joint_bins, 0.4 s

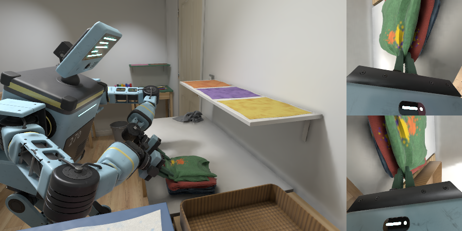R joints 107 42 -105 127 -159 65 2, 512 -102 95, 72 26 -65, 65 11 76, 7. L joints 114 16 -112 120 30 -89 31, 486 24 95, 75 -2 -66, -66 -10 -75, 6. Torso joints 421. Base. Camera 558 -795 598, -4 94 -33, 100 3 -1

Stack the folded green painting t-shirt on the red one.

129 128 128 127 129 128 127 60 128 128 129 127 128 127 128 59 128 128 128 128
